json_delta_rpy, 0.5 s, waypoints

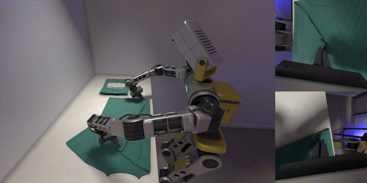R 404 -308 26, -64 -10 -76, -75 -13 64, 4. L 453 204 26, -56 -9 -82, 81 13 -57, 3. Base. Camera 243 683 685, 18 -85 -50, -97 -22 2

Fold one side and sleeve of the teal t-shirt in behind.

{"right": {"position": {"x": 7.8, "y": 0.4, "z": -1.2}, "rotation": {"roll": 0.0, "pitch": 0.0, "yaw": 0.5}, "grip": 0.17}, "left": {"position": {"x": 3.5, "y": 0.4, "z": -0.8}, "rotation": {"roll": 0.0, "pitch": 0.0, "yaw": 0.2}, "grip": 0.16}, "base": {"forward": -0.1, "left": 0.0, "turn_left": 0.0}}
